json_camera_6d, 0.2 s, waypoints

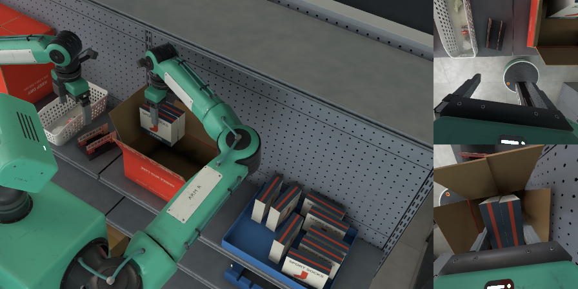R -165 -93 1413, -8 68 73, 54 -58 60, 67. L -408 -101 1333, -9 70 71, 72 54 -44, 110. Base. Camera 1182, 9 -70 -71
{"right": {"position": [-0.165, -0.093, 1.413], "rotation": [-0.836, -0.445, 0.322, 0.544, -0.585, 0.602], "gripper": 0.067}, "left": {"position": [-0.408, -0.101, 1.333], "rotation": [0.688, -0.474, 0.550, 0.721, 0.536, -0.439], "gripper": 0.110}, "base": [0.000, 0.000, 0.000]}

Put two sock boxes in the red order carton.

{"right": {"position": [-0.159, -0.083, 1.432], "rotation": [-0.834, -0.444, 0.327, 0.552, -0.654, 0.517], "gripper": 0.063}, "left": {"position": [-0.408, -0.101, 1.332], "rotation": [0.688, -0.474, 0.549, 0.721, 0.537, -0.438], "gripper": 0.110}, "base": [0.000, 0.000, 0.000]}
